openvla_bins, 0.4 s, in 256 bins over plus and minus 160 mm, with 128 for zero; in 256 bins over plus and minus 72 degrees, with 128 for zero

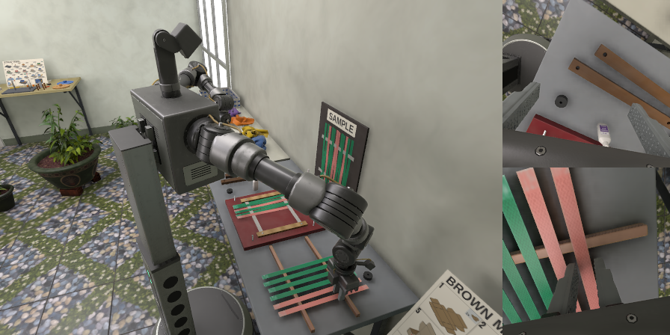R 298 427 982, 3 86 51, 30 48 -82, 21. L -143 -70 1564, 3 86 51, 82 -31 48, 110. Base. Camera 908, -3 -86 -51

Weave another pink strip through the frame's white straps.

128 133 132 128 128 128 49 128 128 128 128 128 128 255 128 128 128
